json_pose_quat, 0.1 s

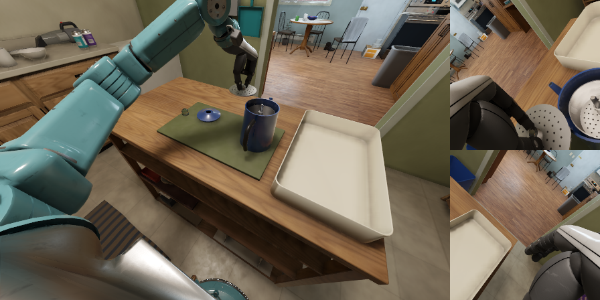R 493 -200 1213, 0 0 -100, 100 0 0, 96, tips 15 -12 123, 21 106 124, 4 106 125. L 642 233 1041, 0 0 -100, -94 34 0, 5, tips 15 -32 124, 16 -58 126, 6 -45 63. Camera 187 40 1247, 60 34 -72, 50 -87 0
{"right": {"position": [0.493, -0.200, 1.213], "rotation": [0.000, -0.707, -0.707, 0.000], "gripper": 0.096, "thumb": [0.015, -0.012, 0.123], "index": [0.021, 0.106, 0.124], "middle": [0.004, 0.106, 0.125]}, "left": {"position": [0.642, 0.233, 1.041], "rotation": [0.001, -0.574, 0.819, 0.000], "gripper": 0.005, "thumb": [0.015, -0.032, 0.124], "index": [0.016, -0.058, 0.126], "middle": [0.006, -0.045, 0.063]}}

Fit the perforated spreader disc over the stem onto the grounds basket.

{"left": {"position": [0.621, 0.182, 1.045], "rotation": [0.001, -0.574, 0.819, 0.001], "gripper": 0.000, "thumb": [0.016, -0.045, 0.120], "index": [0.018, -0.045, 0.121], "middle": [0.006, -0.045, 0.062]}}
